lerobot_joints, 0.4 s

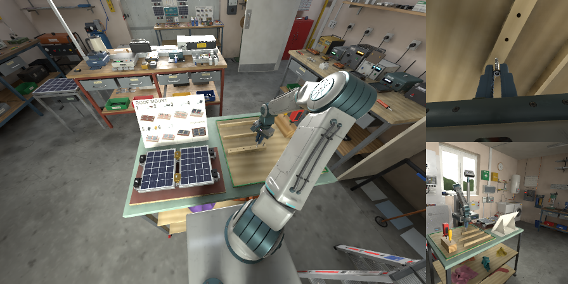R joints 53 40 34 106 -31 44 -121, 505 -225 99, 0 0 -100, 87 50 0, 9. Torso joints 610. Base. Camera 0 137 737, 64 -11 -76, -17 -99 0
{"j1.pos": 52.7, "j2.pos": 40.0, "j3.pos": 34.5, "j4.pos": 105.7, "j5.pos": -31.3, "j6.pos": 44.4, "j7.pos": -121.2, "grip.pos": 9, "t1.pos": 609.5, "forward.pos": 0.0, "left.pos": 0.0, "turn_left.pos": 0.0}

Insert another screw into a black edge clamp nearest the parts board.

{"j1.pos": 47.9, "j2.pos": 31.8, "j3.pos": 38.3, "j4.pos": 112.0, "j5.pos": -26.9, "j6.pos": 45.8, "j7.pos": -114.2, "grip.pos": 0, "t1.pos": 609.5, "forward.pos": 0.0, "left.pos": 0.0, "turn_left.pos": 0.0}
